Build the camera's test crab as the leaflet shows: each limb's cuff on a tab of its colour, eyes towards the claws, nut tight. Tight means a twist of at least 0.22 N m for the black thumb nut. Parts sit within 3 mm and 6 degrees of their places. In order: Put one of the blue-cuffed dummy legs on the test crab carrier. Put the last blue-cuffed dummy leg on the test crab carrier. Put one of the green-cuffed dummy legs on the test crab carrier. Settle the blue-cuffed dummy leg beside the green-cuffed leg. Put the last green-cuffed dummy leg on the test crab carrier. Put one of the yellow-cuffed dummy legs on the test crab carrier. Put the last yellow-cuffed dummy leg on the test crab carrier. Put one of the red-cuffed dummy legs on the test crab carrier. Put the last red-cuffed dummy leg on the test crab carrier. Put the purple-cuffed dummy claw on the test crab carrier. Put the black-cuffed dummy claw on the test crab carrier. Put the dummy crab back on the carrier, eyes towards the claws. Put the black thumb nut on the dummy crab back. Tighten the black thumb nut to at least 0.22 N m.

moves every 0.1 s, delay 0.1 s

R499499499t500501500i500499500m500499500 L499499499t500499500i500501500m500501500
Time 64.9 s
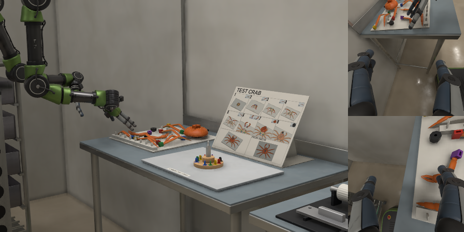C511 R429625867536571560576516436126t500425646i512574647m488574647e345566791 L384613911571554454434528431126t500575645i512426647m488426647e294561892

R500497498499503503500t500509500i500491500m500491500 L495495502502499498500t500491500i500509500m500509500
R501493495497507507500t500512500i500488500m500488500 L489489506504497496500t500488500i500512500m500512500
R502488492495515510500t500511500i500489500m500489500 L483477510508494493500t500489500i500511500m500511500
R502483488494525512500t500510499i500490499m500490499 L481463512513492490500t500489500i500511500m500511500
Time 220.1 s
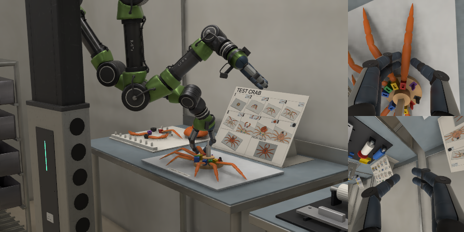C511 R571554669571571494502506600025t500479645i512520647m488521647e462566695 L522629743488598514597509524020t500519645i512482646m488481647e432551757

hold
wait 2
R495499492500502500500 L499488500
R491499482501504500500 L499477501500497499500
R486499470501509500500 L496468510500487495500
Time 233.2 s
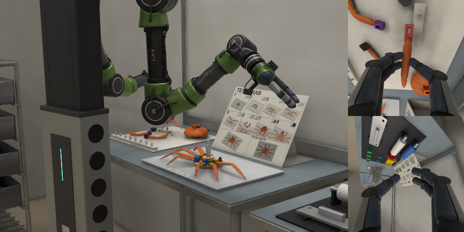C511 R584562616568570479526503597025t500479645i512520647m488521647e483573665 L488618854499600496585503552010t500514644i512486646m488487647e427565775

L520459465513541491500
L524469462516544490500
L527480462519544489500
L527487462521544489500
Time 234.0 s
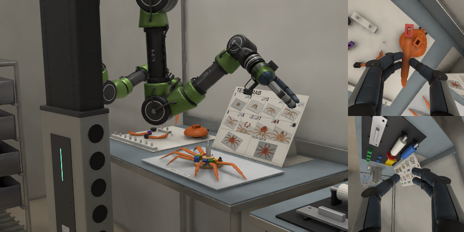C511 R584562616568571479526503597025t500479645i512520647m488521647e483573665 L505601832529592526588485456010t500514644i512486646m488487647e420570761

L528499465526542496500
L528499465527542497500
L528499463527542499500t500482492i500517492m500518492
L528500462527542501500
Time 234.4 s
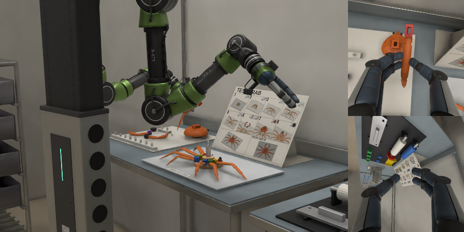C511 R584562616568570479526503597025t500479645i512520647m488521647e483573665 L515601821547581535556502418010t500514644i512486646m488487647e419571756

L528500461527541504500
L527500460527541506500
L525499459527541508500
L524499458527541510500
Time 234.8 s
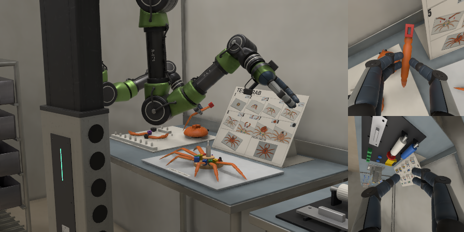C511 R584562616568570479526503597025t500479645i512520647m488521647e483573665 L525601808560573533512533406010t500514644i512487646m488487647e421571755

L523498457527540511500
L521499456527540511500
L519499455527540510500
L517499455527540510500
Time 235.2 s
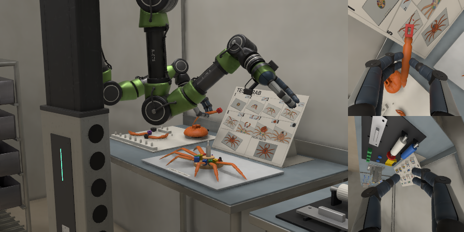C511 R584562616568571479526503597025t500479645i512520647m488521647e483573665 L533601794565571526466559427010t500514644i512487646m488487647e427570754

L514499454527540509500
L512499454528540509500
L510499453528540508500
L509499453527540509500
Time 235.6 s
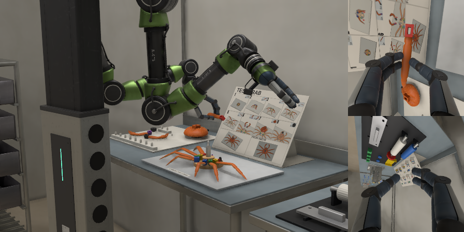C511 R584562616568571479526503597025t500479645i512520647m488521647e483573665 L539601778568571518434570472010t500514644i512487646m488487647e431569751

L507498452526540510500
L506498453525540512500
L504498453524541514500
L503498454523541515500
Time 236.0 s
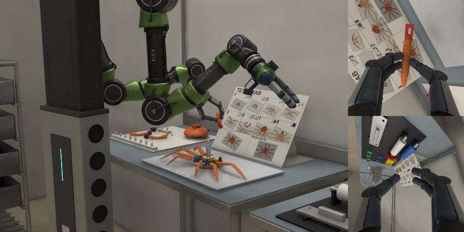C511 R584562616568571479526503597025t500479645i512520647m488521647e483573665 L542601762565575508425561526010t500514644i512487646m488487647e434569746

L502498455521542517500
L502498455519542518500
L501498456517543520500
L501498456515543520500t500483493
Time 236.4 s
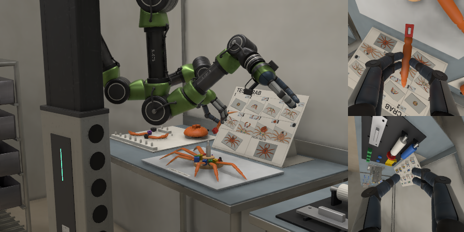C511 R584562616568571479526503597025t500479645i512520647m488521647e483573665 L543600747551586499440536572010t500514644i512487646m488487647e440567741

L501498456513544521500
L502499456512544521500
L503499455510544521500
L504500454507545520500
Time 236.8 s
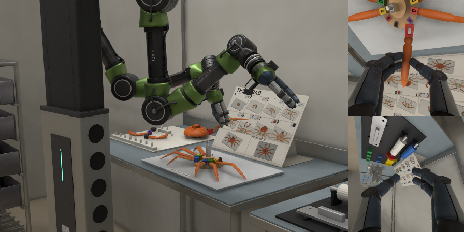C511 R584562616568571479526503597025t500479645i512520647m488521647e483573665 L543601732526596494478512597010t500515645i512487646m488488647e449563735

L506502452505545520500
L509507450503545518500
L512516447502543514500
L514526448500539510500
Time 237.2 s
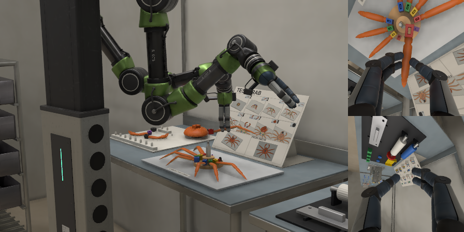C511 R584562616568571479526503597025t500479645i512520647m488521647e483573665 L546602716499600493528507596010t500515645i512487646m488488647e458556728

L512538458499527506500
L508545471
L503543485
L500535494
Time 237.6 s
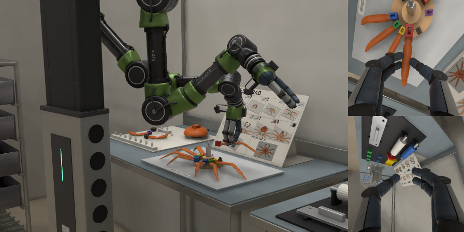C511 R584562616568571480526503597025t500479645i512520647m488521647e483573665 L550615702489599495554510583010t500515645i512487646m488488647e465549721

L499522499
hold
hold
hold
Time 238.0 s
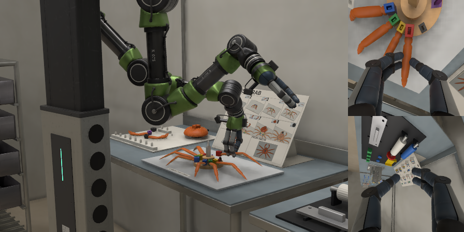C511 R584562616568571480526503597025t500479645i512520647m488521647e483573665 L550622701490599494554510583010t500515645i512487646m488488647e467547720

hold
hold
hold
hold
L498499501
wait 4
L498501500501500498500
L498504501502500497500
